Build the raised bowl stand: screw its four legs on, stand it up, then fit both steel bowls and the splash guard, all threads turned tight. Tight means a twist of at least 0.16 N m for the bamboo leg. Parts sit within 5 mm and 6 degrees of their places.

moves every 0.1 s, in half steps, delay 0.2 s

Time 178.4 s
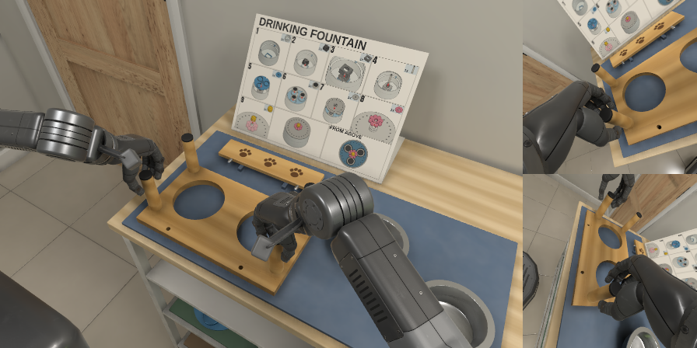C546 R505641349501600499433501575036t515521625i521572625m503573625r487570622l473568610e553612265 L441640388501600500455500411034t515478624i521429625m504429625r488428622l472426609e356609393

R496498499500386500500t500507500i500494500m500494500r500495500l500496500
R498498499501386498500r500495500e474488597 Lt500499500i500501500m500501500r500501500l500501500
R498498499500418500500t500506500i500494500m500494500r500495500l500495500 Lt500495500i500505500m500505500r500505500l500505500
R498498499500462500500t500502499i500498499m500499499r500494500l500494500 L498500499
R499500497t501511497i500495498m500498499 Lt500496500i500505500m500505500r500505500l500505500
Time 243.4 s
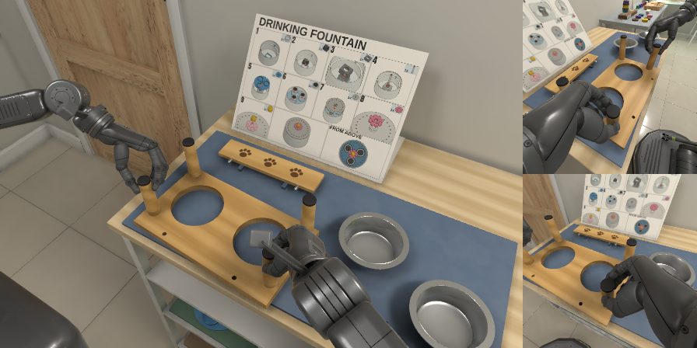C546 R502642342448582524543500591018t513532623i523563626m504565626r487556622l472557609e553599238 L440642387515582445403500474019t515470624i521435626m504436625r487441622l472439609e335608384

Rt502508498i501493498m500497499 Lt500496499i500503499m500501500
R503498499t501500500i502500500m500501500r500501500l500501500 L500496500t500501500i500499500m500499500r500499500l500499500
R503498499t500499500i501501500m500501500r500502500l500502500 Lt500501500m500499500r500498500l500498500
R501498498500498500500t500499500i500501500m500502500r500503500l500503500 L502500501501500503500t500502500i500498500m500498500r500497500l500497500
R500498500500484500500t500499500i500502500m500503500r500503500l500503500 Lt500502500i500498500m500497500r500497500l500497500
R501500503500468500500t500495500i500506499m500505500r500507500l500507500 Lt500506500i500494500m500494500r500493500l500493500
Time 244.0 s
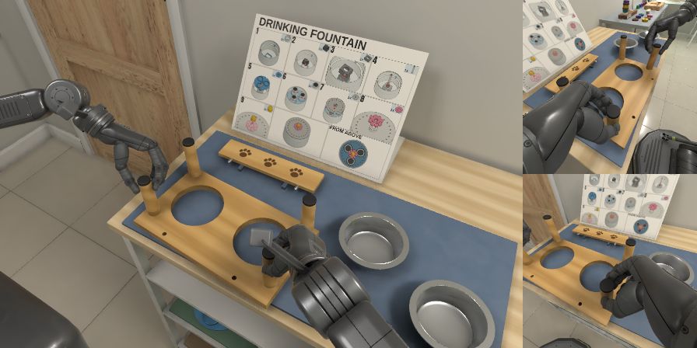C546 R503641342449582524543500590022t513529624i523566627m504566626r487557622l472558609e553599238 L440641387515582445403500474023t515472624i521434626m504435625r487440622l472438609e335608384

R501498504500460500500t501491500i499510498m500508499r501510500l500515500 Lt500507500i500494500m500494500r500491500l500490500
R501498504501460503500i499506499m500505499r501509500 Lm500495500r500490500l500490500
R501498504502460501500r500510500l500509500e504502525 Lr500493500
R499498504500458500500t501499500i499499500
R499496504500458500500
